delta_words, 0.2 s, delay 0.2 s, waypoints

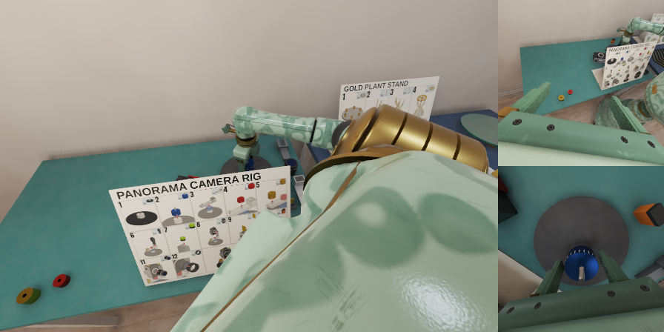R -9 564 471, 0 100 0, 39 0 92, 66. L -542 209 -70, 23 65 72, 94 2 -33, 110. Base. Head -54 50. Camera 633, 0 77 64, 100 0 0

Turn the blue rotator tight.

R right 0 ccw 12 close 15 L away 1 tipaway 0 B500500500
